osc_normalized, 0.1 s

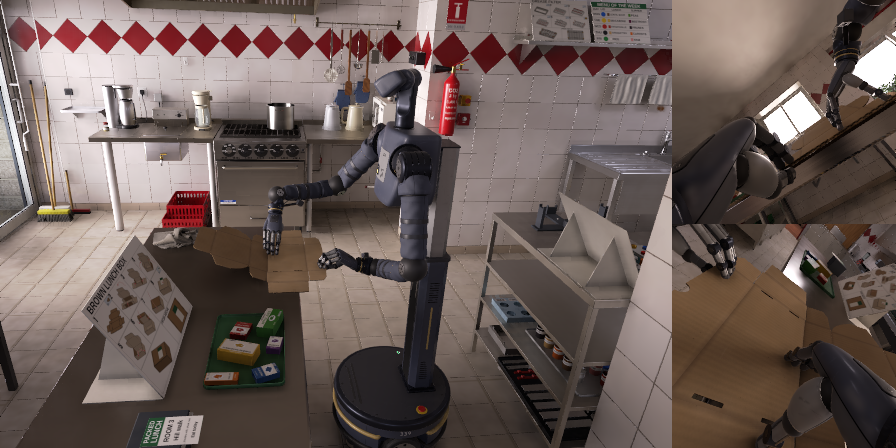R 513 -127 895, 2 2 -100, 15 99 3, 96, tips 15 -13 123, 21 106 124, 5 106 125, -13 107 122, -28 104 102. L 343 34 885, 90 -2 -44, -44 1 -90, 3, tips 15 -38 124, 21 -56 125, 5 -56 124, -12 -55 121, -27 -54 109. Base. Camera 538 1677 1740, -14 -91 -38, -99 13 3

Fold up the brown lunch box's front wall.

[0.000, 0.000, 0.000, 0.000, 0.000, 0.000, -1.00, 0.000, 0.000, 0.000, 0.000, 0.000, 0.000, -0.006, 0.004, 0.005, 0.000, 0.000, 0.000, 0.000, 0.000, 0.000, 0.000, 0.000, 0.000, 0.000, 0.000, 0.000, 0.91, 0.000, 0.000, 0.000, 0.000, 0.000, 0.000, 0.000, 0.000, 0.000, 0.000, 0.000, 0.000, 0.000, 0.000, 0.000, 0.000, 0.000, 0.000]
